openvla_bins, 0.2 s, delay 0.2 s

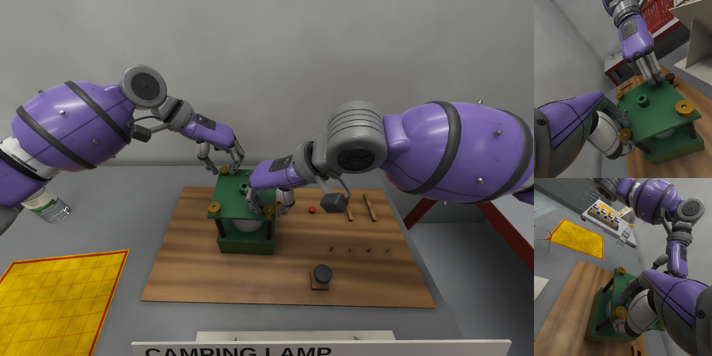R 5 63 423, -1 68 74, -93 -28 25, 24, tips 14 27 124, 24 66 125, 7 65 124, -10 43 55. L -104 -23 502, 4 68 74, -99 12 -6, 25, tips 18 -27 124, 24 -66 125, 7 -67 125, -11 -43 56. Base. Head 0 47. Camera 1288, 0 -68 -73

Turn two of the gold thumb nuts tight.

128 128 129 128 92 91 69 129 128 128 129 128 129 128 128 128 128 128 130 128 128 128 128 127 127 71 128 128 128 128 127 128 128 128 128 128 129 131 128 128 128 128 128
